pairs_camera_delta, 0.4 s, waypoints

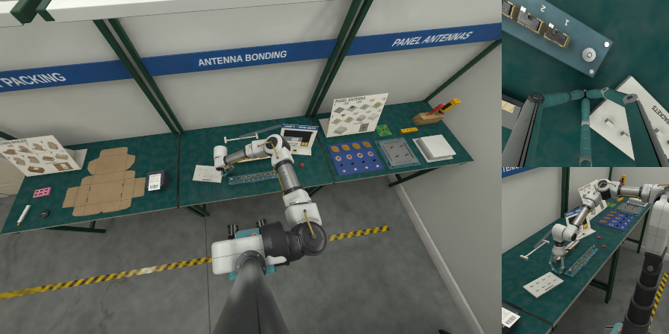R -178 40 1241, 0 41 91, -99 11 -5, 5, tips 0 -9 199, 8 4 199, -7 5 199. Base. Camera 1160, 0 -41 -91

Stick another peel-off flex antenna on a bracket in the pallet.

position x=-3 y=+10 z=+1 rotation rx=-0.1 ry=-1.5 rz=-3.1 grip=+1 thumb thumb_x=+0 thumb_y=+0 thumb_z=+0 index index_x=+0 index_y=+0 index_z=+0 middle middle_x=+0 middle_y=+0 middle_z=+0 | base forward=+0 left=+0 turn_left=+0.0
